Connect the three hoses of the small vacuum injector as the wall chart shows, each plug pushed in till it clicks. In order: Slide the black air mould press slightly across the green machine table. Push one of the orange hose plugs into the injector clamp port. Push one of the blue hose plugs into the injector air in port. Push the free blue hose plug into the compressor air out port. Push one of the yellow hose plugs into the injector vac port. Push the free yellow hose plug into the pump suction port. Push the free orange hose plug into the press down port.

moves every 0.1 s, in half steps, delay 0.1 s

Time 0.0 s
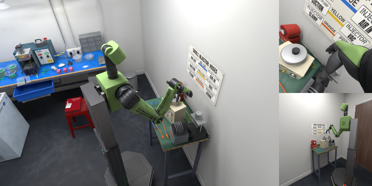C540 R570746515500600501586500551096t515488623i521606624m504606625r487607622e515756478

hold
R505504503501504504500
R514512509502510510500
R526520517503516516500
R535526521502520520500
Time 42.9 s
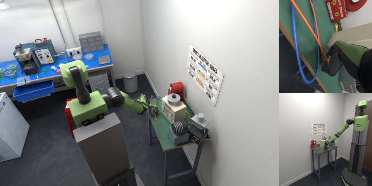C540 R515829550515584449590510543003t518535606i518559608m506545563r489543556e486751497

R509478492493466497500t502512493i502489494r500501499
R507480492493468497500t502511494r500500499
R505480495495468497500
R505480495495468497500i501490495
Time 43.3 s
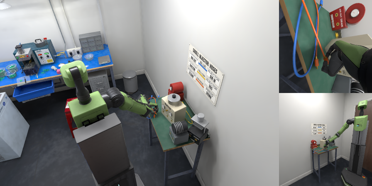C540 R517824549529582450577511563003t518535606i519559608m506545562r489544555e493750491

R506480491495468497500
R510482488495468497500
R509486486495468497500
R511488485495468497500
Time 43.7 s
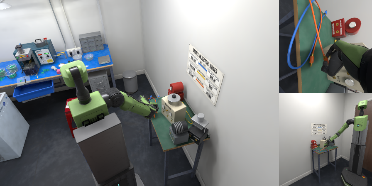C540 R519820547543579456560511579003t519535606i519559608m506545562r489543555e501748484

R512490481495466497500
R514494479495466497500
R512498479493468497500
R510502481494468499500
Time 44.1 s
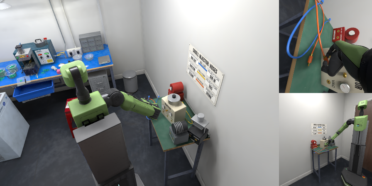C540 R523818544555576466539513591003t519535606i519559608m506545562r489543555e510742477

R510510481494468501500
R511506483494470501500
R509496486494472499500
R511488483493468497500
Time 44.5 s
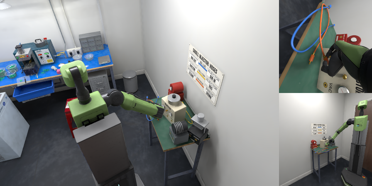C540 R525819540561575476517518597003t519535606i519559608m506545562r489543555e516736472

R516490478491462498500
R519494474488458501500
R519498474486456501500
R519500474484458499500
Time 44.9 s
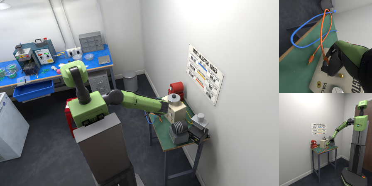C540 R529817536567573489489525596003t519535606i519559608m506545562r489543555e524725471

R519502474482458500500
R517506476482464502500
R514510481488474501500
R508510488492484502500t500510494m500500501r500500501
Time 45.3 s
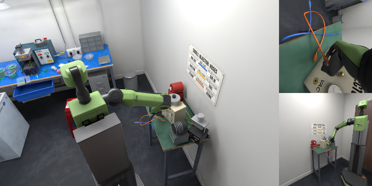C540 R533817532569572499463536585002t519535606i519559608m506545562r489543555e528714473

hold
hold
R500498500t499510495
hold
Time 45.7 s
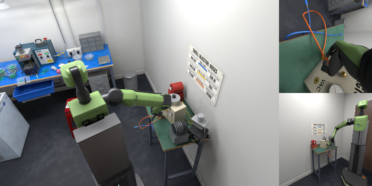C540 R534819531569573501459538583002t519535605i519560608m506545563r489543556e529713473

hold
hold
Ri502489494
hold
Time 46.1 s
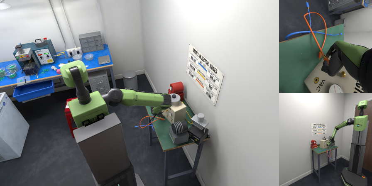C540 R534818531569573501459538583002t518536606i519560608m506545563r489543556e529713473

hold
R500500500500498500500
hold
hold
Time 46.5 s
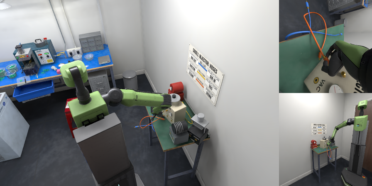C540 R534818531569573501458538583002t518536606i519560608m506545563r489543556e529713473

hold
hold
hold
hold
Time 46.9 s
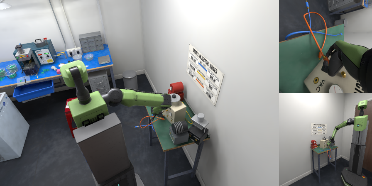C540 R534818531569573501458538582002t518536606i519560608m506545563r489543556e529713473

hold
R509510502502500502500
R516520507503502503500t501511494i502488493
R518524508503502505500t501509495i501489494
